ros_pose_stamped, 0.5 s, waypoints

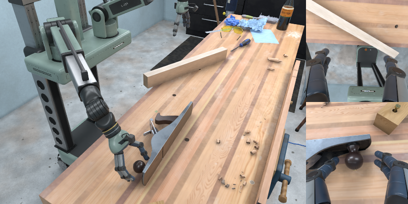R 711 -501 942, 61 -1 -79, -1 -100 0, 86, tips 0 -53 145, 12 50 147, -12 51 147. L 507 250 1155, 0 0 -100, 0 -100 0, 126, tips 0 75 145, 12 -74 147, -12 -74 147. Camera 1040 -954 1650, -40 69 -60, 86 51 0
right_pose: {position: {x: 0.7114, y: -0.5010, z: 0.9424}, orientation: {x: 0.947, y: -0.005, z: 0.323, w: 0.002}}
right_gripper: {position: 0.0859}
right_thumb: {thumb_x: 0.0000, thumb_y: -0.0527, thumb_z: 0.1453}
right_index: {index_x: 0.0115, index_y: 0.0502, index_z: 0.1468}
right_middle: {middle_x: -0.0115, middle_y: 0.0505, middle_z: 0.1467}
left_pose: {position: {x: 0.5070, y: 0.2500, z: 1.1550}, orientation: {x: -1.000, y: 0.000, z: -0.002, w: 0.001}}
left_gripper: {position: 0.1261}
left_thumb: {thumb_x: 0.0000, thumb_y: 0.0752, thumb_z: 0.1454}
left_index: {index_x: 0.0115, index_y: -0.0741, index_z: 0.1465}
left_middle: {middle_x: -0.0115, middle_y: -0.0741, middle_z: 0.1465}

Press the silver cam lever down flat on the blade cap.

right_pose: {position: {x: 0.6822, y: -0.4872, z: 0.9810}, orientation: {x: 0.946, y: 0.050, z: 0.319, w: 0.025}}
right_gripper: {position: 0.0861}
right_thumb: {thumb_x: 0.0000, thumb_y: -0.0531, thumb_z: 0.1449}
right_index: {index_x: 0.0115, index_y: 0.0503, index_z: 0.1467}
right_middle: {middle_x: -0.0115, middle_y: 0.0502, middle_z: 0.1470}
left_pose: {position: {x: 0.5069, y: 0.2499, z: 1.1550}, orientation: {x: -1.000, y: 0.000, z: -0.002, w: 0.001}}
